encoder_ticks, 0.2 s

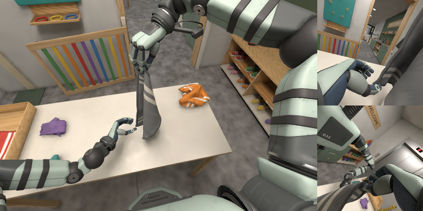R joints 126 29 66 78 17 -81 -99, 446 -36 427, -18 29 -94, -49 80 34, 0, tips 15 30 105, 18 43 106, 2 40 106, -10 38 102. L joints 74 46 46 121 -49 29 -45, 447 36 123, 21 -92 -34, -98 -22 -1, 33, tips 13 -17 104, 18 -62 105, 3 -62 105, -10 -63 102. Torso joints 747. Base. Head -12 54. Camera 126 -15 691, 57 -12 -81, -21 -98 0
3485,2378,2805,2938,2243,1127,925,0,15,30,105,18,43,106,2,40,106,-10,38,102,2890,2570,2569,3424,1491,2381,1533,33,13,-17,104,18,-62,105,3,-62,105,-10,-63,102,747,0,0,2048,1912,2662

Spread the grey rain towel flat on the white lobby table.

3484,2378,2804,2937,2243,1127,925,0,17,62,89,16,22,96,4,31,100,-10,38,102,2880,2555,2581,3413,1493,2390,1534,27,13,-20,104,18,-59,105,3,-61,105,-10,-60,102,747,0,0,2048,1912,2662
